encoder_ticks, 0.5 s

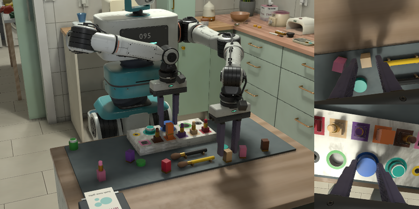R joints 105 12 -106 104 -79 74 -91, 373 1 67, 0 0 -100, -1 -100 0, 43. L joints 89 7 -96 40 95 -85 34, 620 107 48, 0 0 -100, 1 -100 1, 41. Torso joints 307. Base. Camera 1632 -548 698, -86 35 -38, 38 93 -1
3240,2185,837,3236,1151,2890,1018,43,3066,2122,955,2502,3124,1076,2435,41,307,0,0,2048

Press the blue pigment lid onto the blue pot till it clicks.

3234,2186,832,3238,1144,2885,1019,29,3057,2121,955,2498,3119,1082,2433,41,305,0,0,2048
